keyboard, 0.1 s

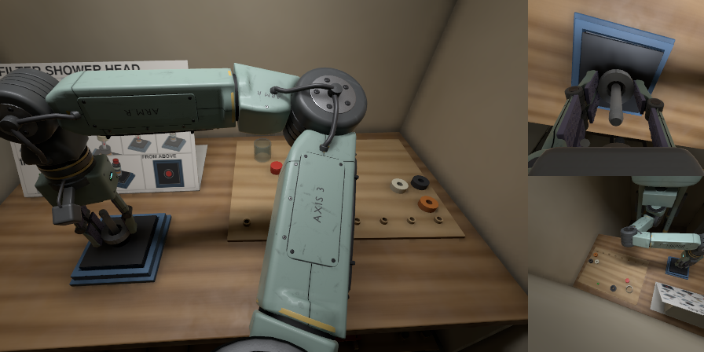R -279 392 275, 0 100 0, 96 0 27, 46. Base. Head -3 43. Camera 465, 0 69 73, 100 0 0

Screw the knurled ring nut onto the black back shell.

> e12 x9
